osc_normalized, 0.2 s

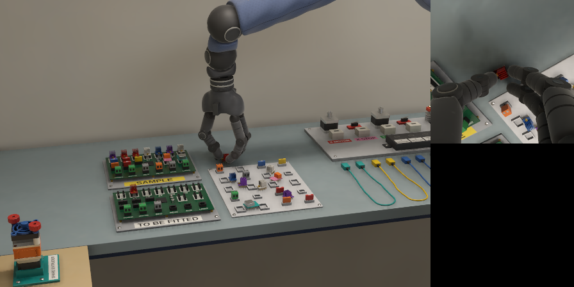R 881 -237 26, -3 -2 -100, -99 -14 3, 15, tips 0 -19 177, 15 18 178, -15 18 178. Base. Camera 6 1235 774, 48 -78 -39, -85 -52 -1

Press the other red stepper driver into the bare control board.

[0.000, 0.000, 0.000, 0.000, 0.000, 0.000, 0.92, 0.000, 0.031, 0.000, 0.000, -0.031, 0.000, 0.000, -0.026, 0.000, 0.000, 0.000, 0.000]
